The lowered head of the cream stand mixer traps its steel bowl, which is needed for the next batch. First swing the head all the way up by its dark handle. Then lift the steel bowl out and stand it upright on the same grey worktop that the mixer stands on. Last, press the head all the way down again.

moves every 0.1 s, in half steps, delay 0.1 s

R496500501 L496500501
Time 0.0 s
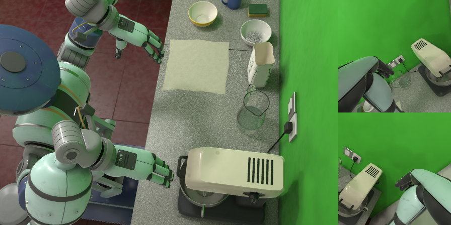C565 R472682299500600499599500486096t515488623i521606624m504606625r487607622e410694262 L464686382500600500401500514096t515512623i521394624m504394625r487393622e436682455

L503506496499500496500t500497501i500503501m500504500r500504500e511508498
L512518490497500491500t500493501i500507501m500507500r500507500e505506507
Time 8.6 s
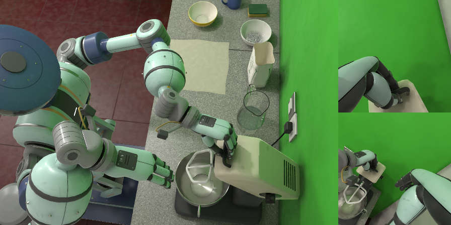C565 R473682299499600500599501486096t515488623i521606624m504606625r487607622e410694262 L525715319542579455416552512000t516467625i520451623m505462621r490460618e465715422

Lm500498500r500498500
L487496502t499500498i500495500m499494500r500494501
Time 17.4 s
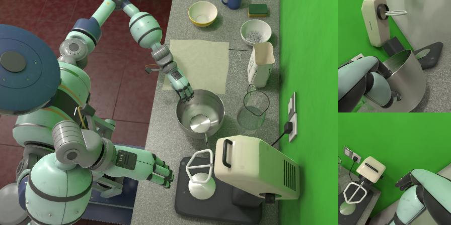C565 R472682299499600500599501486096t515488623i521606624m504606625r487607622e410695262 L494811412526589464447545572000t516462624i522448624m504450625r487447622e418755510

L492506497i499499500
Lm501498500r500498500
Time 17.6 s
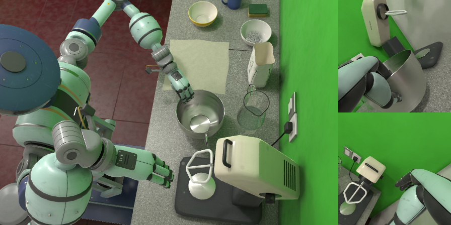C565 R472682299499600500599501486096t515488623i521606624m504606625r487607622e410694262 L494811412527589463448546572001t516464624i521447625m505449625r487446622e419756510

Lt500500499i501499500
Lt500502500i501498500m501497500r500497500
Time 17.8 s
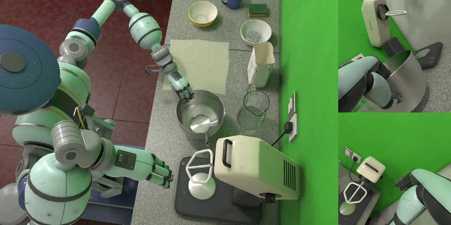C565 R472682299499600500599501486096t515488623i521606624m504606625r487607622e410694262 L494811412527589463448546572002t516464624i521445625m506448625r487445622e418756510

Lt500506500i500493500m501491500r500493500
L494498497t500510500i500488499m500487500r500490500
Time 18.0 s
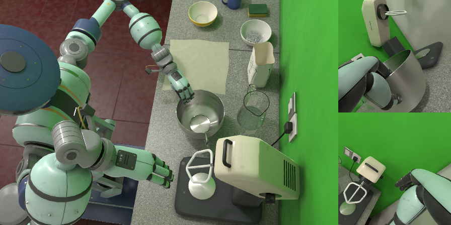C565 R472682299499600500599501486096t515488623i521606624m504606625r487607622e410695262 L494812412527589463448546572005t516465624i522444625m506447625r487443622e418756510

L494492497t500510500i500483499m498486500r500489500
L494480499t499508500i500488500m498489500r500490500
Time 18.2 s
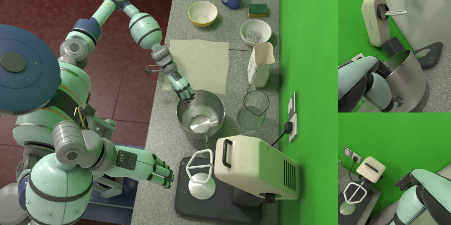C565 R472682299499600500599501486096t515488623i521606624m504606625r487607622e410695262 L494811412527589463448546572020t516472624i521436624m506438625r487437622e418756510

L494470499t499505501i499496501
L494454499
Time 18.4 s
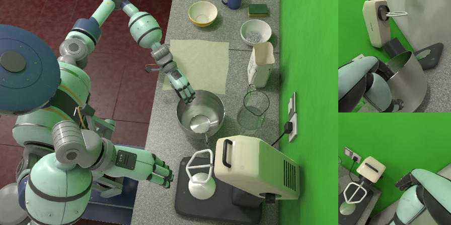C565 R472682299499600500599501486096t515488623i521606624m504606625r487607622e410695262 L494809412527589463448546572032t515476624i522427624m505431625r487430622e418755511

L494440501
L496426497502498498500
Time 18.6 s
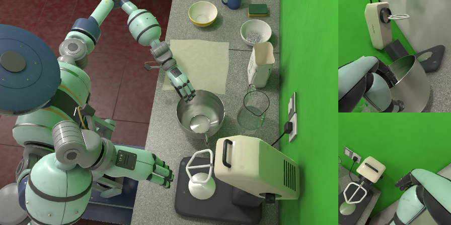C565 R472682299499600500599501486096t515488623i521606624m504606625r487607622e410695262 L493804413527589463448546572034t515478625i521428625m505429625r487429622e417754511

L499420492
L506414475503496496500
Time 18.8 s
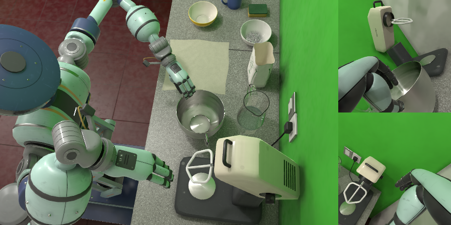C565 R472682299499600500599501486096t515488623i521606624m504606625r487607622e410694262 L494796412528589464447546572034t515478625i521429625m505429625r487428622e415752512

L515406458501494496500
L524408445499492494500
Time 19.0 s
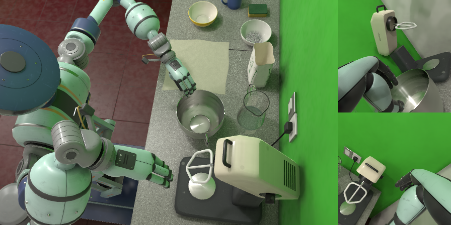C565 R472682299499600500599501486096t515488623i521606624m504606625r487607622e410694262 L495786409530589465447546571034t515478625i521429625m505429625r487428622e417750511

L529412436495490493500
L532418430491488492500e592490451
